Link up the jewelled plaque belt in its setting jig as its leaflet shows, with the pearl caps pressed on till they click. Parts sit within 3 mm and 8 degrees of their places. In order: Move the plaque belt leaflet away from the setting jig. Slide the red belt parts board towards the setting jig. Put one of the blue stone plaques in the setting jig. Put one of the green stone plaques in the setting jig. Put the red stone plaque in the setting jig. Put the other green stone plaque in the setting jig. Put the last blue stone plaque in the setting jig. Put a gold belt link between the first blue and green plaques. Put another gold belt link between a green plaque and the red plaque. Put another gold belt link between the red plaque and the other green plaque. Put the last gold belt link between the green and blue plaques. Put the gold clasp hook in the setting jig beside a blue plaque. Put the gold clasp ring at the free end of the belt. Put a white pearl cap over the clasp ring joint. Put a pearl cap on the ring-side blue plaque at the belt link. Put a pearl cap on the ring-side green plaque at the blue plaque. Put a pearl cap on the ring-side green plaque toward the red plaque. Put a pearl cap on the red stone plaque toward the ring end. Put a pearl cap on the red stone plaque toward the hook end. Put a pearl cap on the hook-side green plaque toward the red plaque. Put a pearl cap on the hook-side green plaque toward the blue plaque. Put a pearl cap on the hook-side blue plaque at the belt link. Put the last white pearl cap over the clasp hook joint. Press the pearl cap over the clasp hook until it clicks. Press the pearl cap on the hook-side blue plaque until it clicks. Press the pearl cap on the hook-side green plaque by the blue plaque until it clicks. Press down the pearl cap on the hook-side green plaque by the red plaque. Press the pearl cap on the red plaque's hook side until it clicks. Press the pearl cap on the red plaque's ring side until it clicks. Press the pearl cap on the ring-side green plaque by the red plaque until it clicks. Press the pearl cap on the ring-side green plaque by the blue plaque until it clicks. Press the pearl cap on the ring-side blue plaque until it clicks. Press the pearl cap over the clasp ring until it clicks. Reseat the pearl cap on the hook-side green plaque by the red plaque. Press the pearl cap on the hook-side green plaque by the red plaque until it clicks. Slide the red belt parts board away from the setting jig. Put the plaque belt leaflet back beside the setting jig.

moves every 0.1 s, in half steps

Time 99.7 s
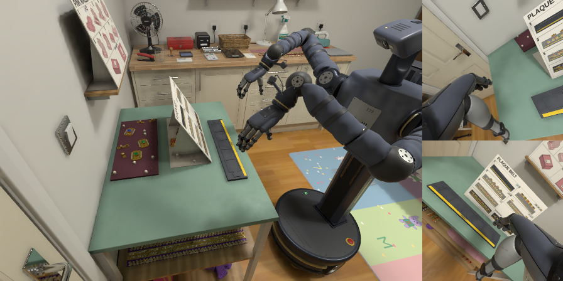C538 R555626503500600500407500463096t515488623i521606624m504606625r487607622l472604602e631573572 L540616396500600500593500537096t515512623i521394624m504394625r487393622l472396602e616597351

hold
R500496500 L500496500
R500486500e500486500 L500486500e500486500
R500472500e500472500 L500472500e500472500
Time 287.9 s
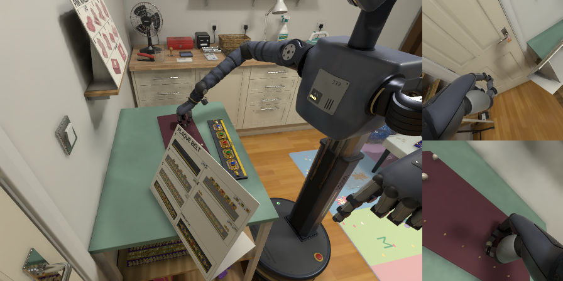C538 R468675505500600500407500463001t515534624i516557625m507544570r490540562l479540556e550584546 L568578303500600500593500537000t533422594i528390622m505460564r490462559l478463555e663563294

R512448497m500500497r500500497l500500498
R537448490m500500497l500500498
R564464484m500500497r500500497l500500498
R585482477
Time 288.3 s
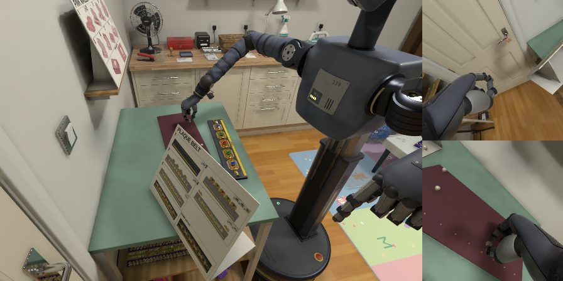C538 R477665502500600500407500463001t515535624i516557625m507544566r490540559l479540553e553573549 L568578303500600500593500537000t533422594i528390621m505460564r490462559l478463555e663563294

R597496474m500500497r500501497l500501498
R599500474
R597500474
R597500474
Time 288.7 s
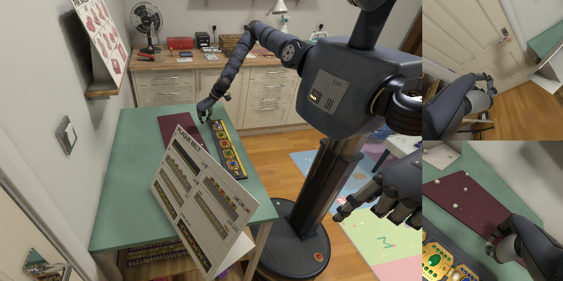C538 R498665497500600500407500463001t515535624i516557625m507544564r490541557l478541552e557562551 L568578303500600500593500537000t533422594i528390622m505460564r490462559l478463555e663563294

R595504475t502511497m500501499r500502499l500501499
R591508476
R575518479
R544530488
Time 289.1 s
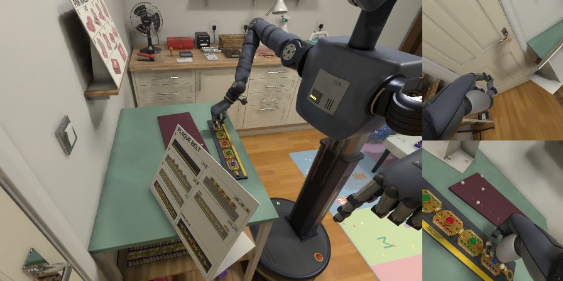C538 R514666492500600500407500463001t515535624i516557625m507545563r490543556l478542551e560559551 L569578303500600500593500537000t533422594i528390621m505460564r490462559l478463555e663563294

R520532496
hold
R500504500
hold
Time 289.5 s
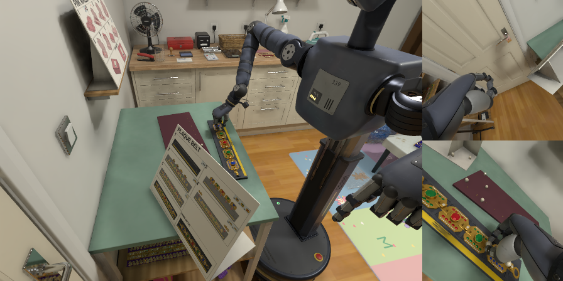C538 R517670492500600500407500463001t515535624i516557625m507545563r490543556l478542551e559563551 L568578303500600500593500537000t533422594i528390621m505460564r490462559l478463555e663563294

R500500500
R500502500
R500504498
R500504498
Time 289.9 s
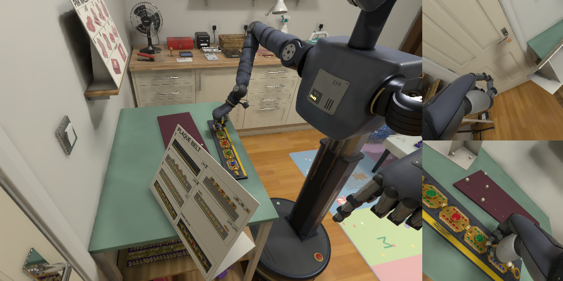C538 R517671491500600500407500463001t515535624i516557625m507545563r490543556l478542551e558563551 L568578303500600500593500537000t533422594i528390621m505460564r490462559l478463555e663563294

R500504498
R500506500
R500508500
R500508500
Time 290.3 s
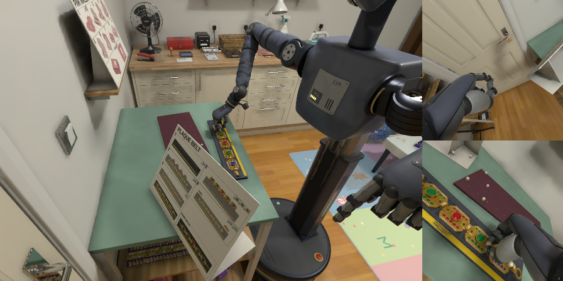C538 R517672491500600500407500463002t515535624i516557625m507545563r490543556l478542551e558564551 L568578303500600500593500537000t533422594i528390622m505460564r490462559l478463555e663563294

hold
hold
hold
R500500500t501506498i500494498
Rt500501500i500499500
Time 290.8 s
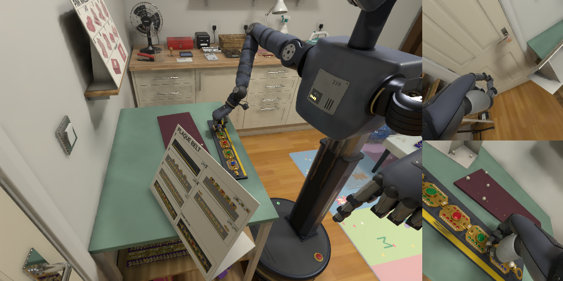C538 R517673491500600500407500463002t515535624i516557625m507545563r490543556l478542551e558565551 L568578303500600500593500537000t533422594i528390621m505460564r490462559l478463555e663563294

Rt500499500i500501500
Rt500498500i500503500
Rt500496500i500504500
Rt500495500i499506500m500500502r500499502l500499501
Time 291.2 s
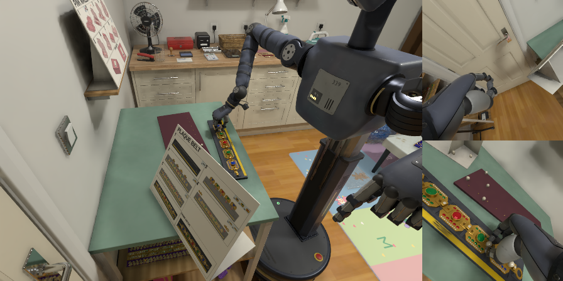C538 R517673491500600500407500463006t515532624i516560625m507545563r490543556l478542551e558565551 L568578303500600500593500537000t533422594i528390622m505460564r490462559l478463555e663563294

Rm500498504r500499504l500499502
Rt500498500m500499508l501498505
Rm500499504r500499506l501499503
Rm500500502l501498505
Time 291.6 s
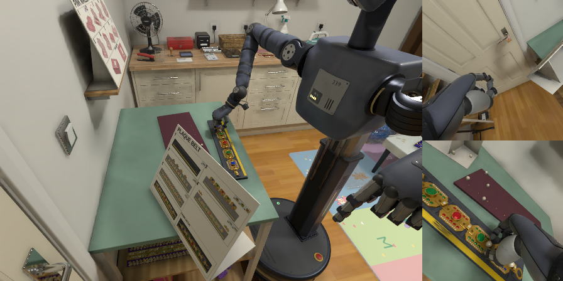C538 R517673491500600500407500463011t515528625i515565625m507544569r490541561l478540555e558565551 L568578303500600500593500537000t533422594i528390621m505460564r490462559l478463555e663563294

R500490498m499500502r499500503l500499504
R497468497r499500502l500499504
R485456487r500500502
R460464468496500499500m500500502
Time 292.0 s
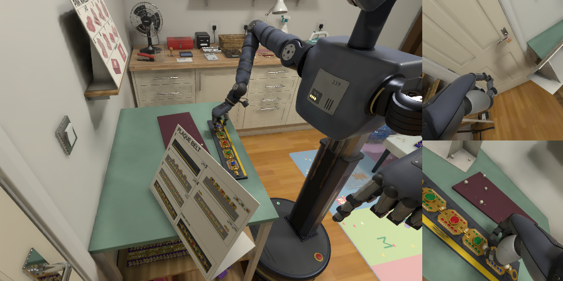C538 R515667490500600500407500463011t515528625i515565625m506543571r490541565l478539559e559561551 L568578303500600500593500537000t533422594i528390621m505460564r490462559l478463555e663563294

R438480450493500497500m500500502r500499501
R427492440493500497500m500500502r500499501
R423498437493500497500m500500502
R423498437493500497500
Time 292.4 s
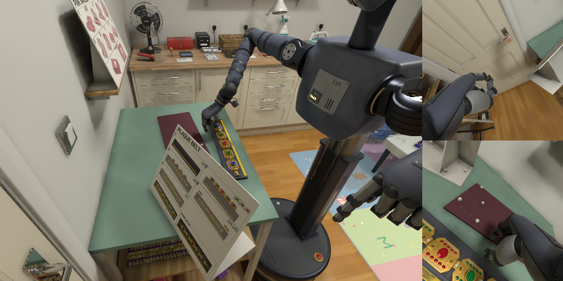C538 R501665478502600495407500463011t515528625i515565625m506543573r490540566l478539559e554572550 L568578303500600500593500537000t533422594i528390621m505460564r490462559l478463555e663563294

R424498437493500497500
R426498436493500497500e455564465
R427500438493500497500
R425498439494500499500
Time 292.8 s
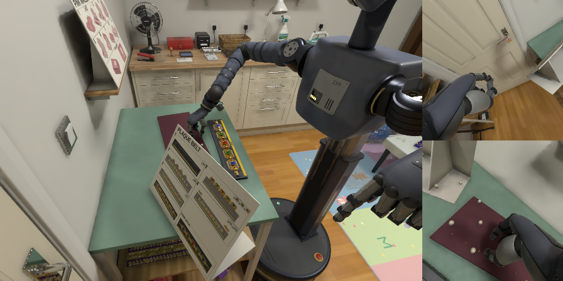C538 R485664464505599490407501463011t515528625i515565625m506543574r490540566l478539559e545586542 L569578303500600500593500537000t533422594i528390622m505460564r490462559l478463555e663563294

R435500447494500499500
R450498458494500499500
R468498474
hold
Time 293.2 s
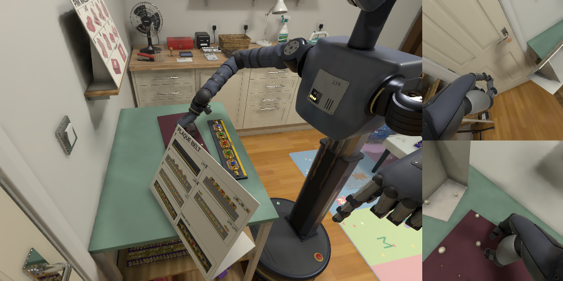C538 R474664455506599486407500463011t515528625i515565625m506543574r490540566l478539559e538594535 L568578303500600500593500537000t533422594i528390622m505460564r490462559l478463555e663563294

R498500498
hold
hold
R504518491
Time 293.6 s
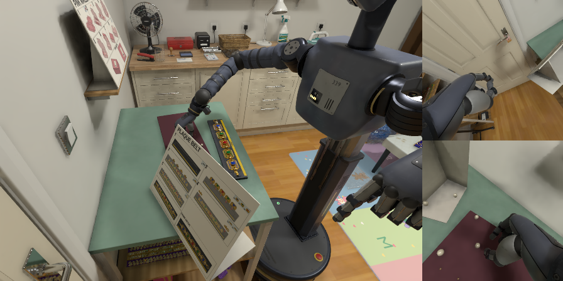C538 R473664455505599486407500463011t515528625i515565625m506543574r490540566l478539559e538594534 L568578303500600500593500537000t533422594i528390621m505460564r490462559l478463555e663563294

R508536482
R508542482
R506536488
R505532493
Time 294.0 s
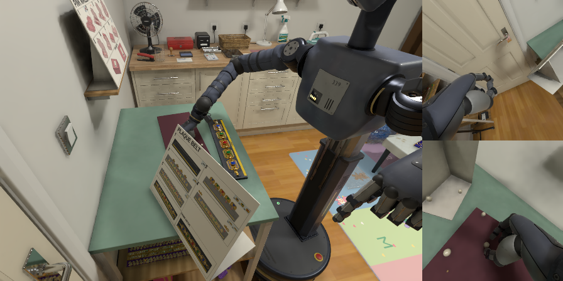C538 R475673451506599486407500463011t515528625i515565625m506543574r490540566l478539559e537599532 L568578303500600500593500537000t533422594i528390622m505460564r490462559l478463555e663563294

R502526498
R500514500
R500504500
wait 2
Rt500506500i500495500
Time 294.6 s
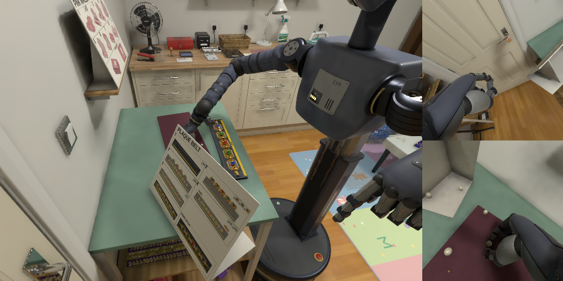C538 R475675451505599486407500463011t515528625i515565625m506543574r490540566l478539560e537601531 L568578303500600500593500537000t533422594i528390621m505460564r490462559l478463555e663563294

hold
Ri500495500
Rt500506500i500494500
Rt500505500i501495500
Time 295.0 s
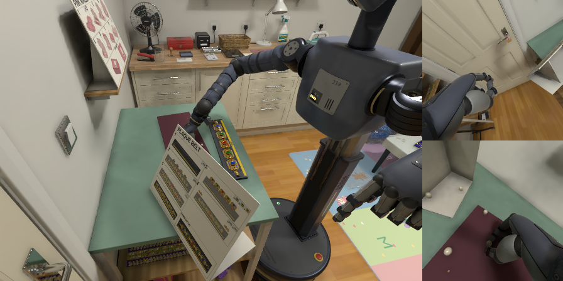C538 R475675451505599486407500463004t515533625i516560626m506543574r490540566l478539560e537601531 L568578303500600500593500537000t533422594i528390622m505460564r490462559l478463555e663563294

R500502500t500506500i501494500
Rt501505498i501496498
Rt501509497i501492497m500500498r500500498l501500499
Rt501513495i502488495m500500497r500500497l501500497
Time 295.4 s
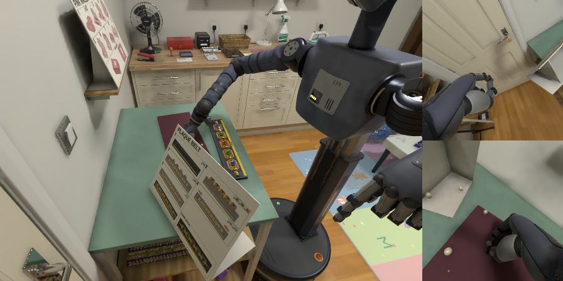C538 R475675451505599486407500463001t515534625i516558626m506543574r490540566l479539559e537601531 L569578303500600500593500537000t533422594i528390622m505460564r490462559l478463555e663563294

Rm500500497
R500488500t501513496i502488496m500500497r500500497l501500497
R500464500m500500497r500500497l501500497
R512448508m500500497
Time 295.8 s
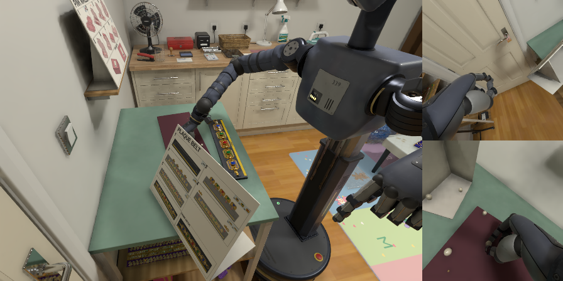C538 R475674451505599486407500463000t515535625i516557625m506544570r490540562l479539556e537600531 L568578303500600500593500537000t533422594i528390621m505460564r490462559l478463555e663563294

R538450522t501511497i501490497m500500497r500500497l500500498
R562464539t501508498i501494498m500500497l500501498
R577484551t501507498m500500497r500501498
R584496555t501508498i501493498m500501498l500501499
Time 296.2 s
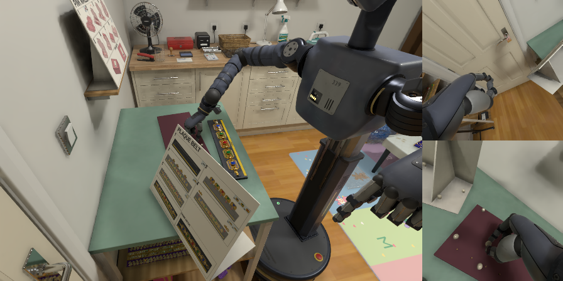C538 R486665459505599486407499463001t515535625i516558626m506544566r490540559l479540553e544590541 L568578303500600500593500537000t533422594i528390621m505460564r490462559l478463555e663563294

R588502556t501510497i501491497m500501498l500501499
R588500556t502511497i502490497r499501499
R588500556t502512496i502489496m500500498r499501498l500501499
R586504555t502511497i502490497l500501499
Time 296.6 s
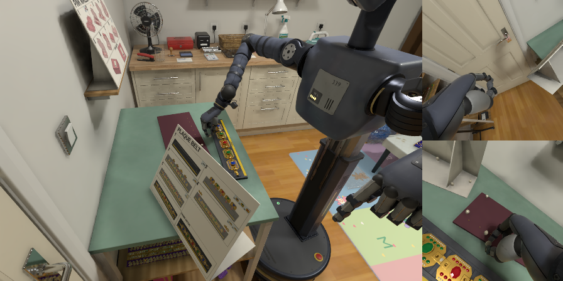C538 R503664469505599486407499463001t515535625i516557626m506545564r490541558l479541552e553574549 L568578303500600500593500537000t533422594i528390621m505460564r490462559l478463555e663563294

R581508552t501512496i501489496m500500499r500501499
R564518541t501508498i501493498r500502499
R538532524t501506498i501494498m500500501r500501500l500500501
R515532511i501494498m500500502r500500501l500499501
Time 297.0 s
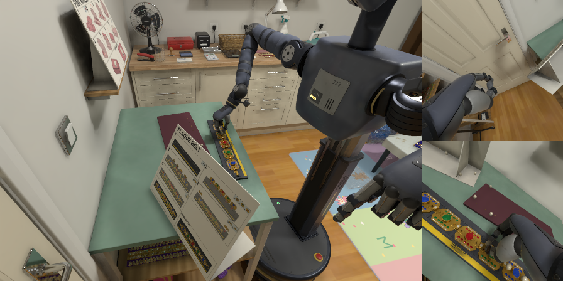C538 R519668479505599486407500463001t515535625i516558626m506545563r490543556l478542551e557566551 L569578303500600500593500537000t533422594i528390622m505460564r490462559l478463555e663563294

R503516503m500499503r500499502l501499502
hold
hold
hold
